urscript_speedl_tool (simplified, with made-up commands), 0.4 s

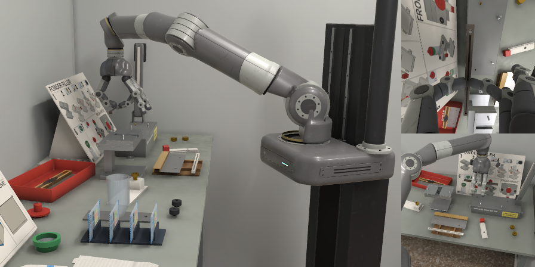R -286 321 1821, 3 100 0, 100 -3 -7, 5, tips 0 -16 157, 30 102 173, 0 13 160, -30 95 176. Base. Camera 493, 0 22 98, 100 -2 0

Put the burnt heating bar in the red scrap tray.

speedl(in_tool([-0.225, -0.074, -0.029, 0.02, 0.00, 0.08]), a=5)
rq_move(255)
set_thumb([0.000, 0.000, 0.000])
set_index([0.000, -0.014, 0.006])
set_middle([0.000, 0.000, 0.000])
set_ring([0.000, 0.000, 0.000])
set_base([0.000, 0.000, 0.000])
